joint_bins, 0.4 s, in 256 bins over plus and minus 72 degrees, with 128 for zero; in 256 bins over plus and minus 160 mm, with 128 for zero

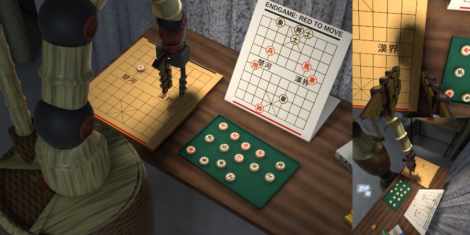R joints -32 20 44 92 2 23 2, 459 277 141, 0 2 -100, 48 -88 -1, 40. Torso joints 363. Base. Camera -164 -852 1449, 32 58 -75, 86 -51 -3

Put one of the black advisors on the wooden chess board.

150 121 133 138 127 120 118 78 128 128 128 128
